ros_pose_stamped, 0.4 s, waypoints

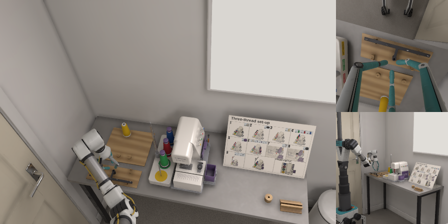R 619 18 849, 9 -6 -99, 43 90 -2, 29, tips 0 -21 199, 18 11 199, -18 10 199. Base. Camera -184 -469 2281, 63 11 -77, 7 -99 -9
pose: {position: {x: 0.6186, y: 0.0181, z: 0.8489}, orientation: {x: 0.217, y: 0.975, z: -0.019, w: 0.049}}
gripper: {position: 0.0291}
thumb: {thumb_x: 0.0000, thumb_y: -0.0209, thumb_z: 0.1991}
index: {index_x: 0.0182, index_y: 0.0106, index_z: 0.1994}
middle: {middle_x: -0.0182, middle_y: 0.0103, middle_z: 0.1994}
base: {forward: 0.0000, left: 0.0000, turn_left: 0.000}

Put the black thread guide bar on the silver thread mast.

pose: {position: {x: 0.6184, y: 0.0234, z: 0.7858}, orientation: {x: 0.339, y: 0.941, z: -0.004, w: 0.005}}
gripper: {position: 0.0299}
thumb: {thumb_x: 0.0000, thumb_y: -0.0211, thumb_z: 0.1991}
index: {index_x: 0.0184, index_y: 0.0102, index_z: 0.1995}
middle: {middle_x: -0.0185, middle_y: 0.0100, middle_z: 0.1993}
base: {forward: 0.0000, left: 0.0001, turn_left: 0.000}
